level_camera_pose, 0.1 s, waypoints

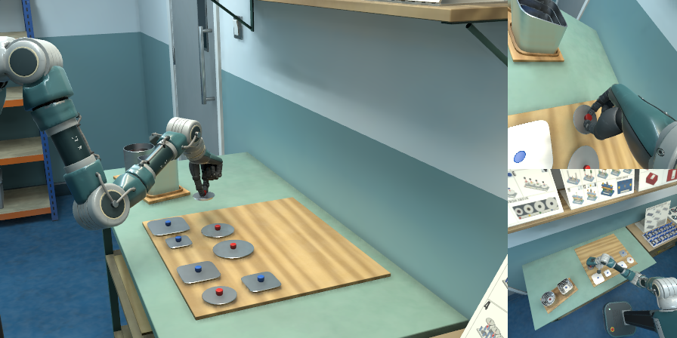R -152 593 1611, 5 100 -2, 37 0 93, 4, tips 15 32 124, 16 57 125, 7 44 64, -10 41 57, -22 41 51. Base. Camera 1510, -1 32 95, 100 2 0
R462648653505600498537500593004t500500500i500500500m500500500r500500500l500500500 B500500500

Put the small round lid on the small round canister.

R458638659505600499539499592000t501512497i502488496m500500499l500501499
